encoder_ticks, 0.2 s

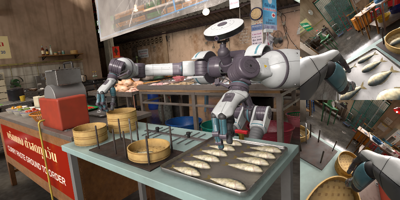R joints 131 63 -89 99 71 -67 41, 833 -366 151, -1 1 -100, 100 -1 -1, 18, tips 22 38 153, 30 77 154, 6 77 154. L joints 122 57 -83 89 66 -63 38, 901 370 96, 1 0 -100, -100 -3 -1, 20, tips 21 -30 153, 23 -87 155, 9 -54 93. Torso joints 292. Base. Camera 1598 749 379, -69 -71 -15, -70 71 -11
3544,2764,1040,3177,2860,1286,2510,18,22,38,153,30,77,154,6,77,154,3435,2694,1109,3062,2794,1328,2484,20,21,-30,153,23,-87,155,9,-54,93,292,0,0,2048

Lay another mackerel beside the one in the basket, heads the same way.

3544,2764,1040,3177,2860,1285,2510,18,22,38,153,30,77,154,6,77,154,3417,2735,1108,3057,2814,1358,2449,20,21,-29,153,23,-86,155,9,-54,93,291,0,0,2048
